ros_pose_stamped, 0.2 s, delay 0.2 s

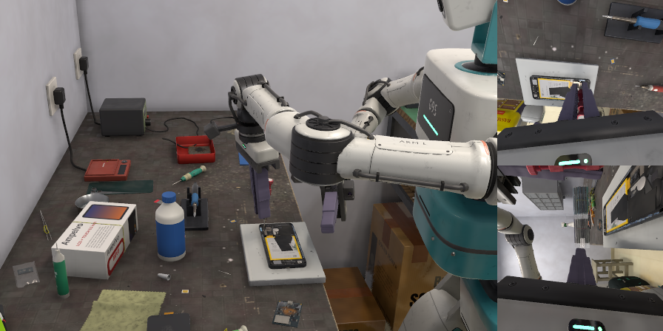R 313 -11 86, 16 99 -5, -16 -3 -99, 0. L 442 -93 73, -10 -4 -99, 37 -93 0, 11. Base. Camera 432 973 646, 3 -91 -41, -100 -4 1
right_pose: {position: {x: 0.3132, y: -0.0112, z: 0.0863}, orientation: {x: -0.717, y: 0.114, z: 0.001, w: 0.687}}
right_gripper: {position: 0.0000}
left_pose: {position: {x: 0.4417, y: -0.0929, z: 0.0731}, orientation: {x: 0.981, y: 0.188, z: -0.054, w: 0.008}}
left_gripper: {position: 0.0112}
base: {forward: 0.0000, left: 0.0000, turn_left: 0.000}

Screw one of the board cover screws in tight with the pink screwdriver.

right_pose: {position: {x: 0.3131, y: -0.0112, z: 0.0864}, orientation: {x: -0.717, y: 0.115, z: 0.001, w: 0.688}}
right_gripper: {position: 0.0005}
left_pose: {position: {x: 0.4423, y: -0.0975, z: 0.0711}, orientation: {x: 0.959, y: -0.277, z: -0.051, w: -0.015}}
left_gripper: {position: 0.0000}
base: {forward: 0.0000, left: 0.0001, turn_left: 0.000}
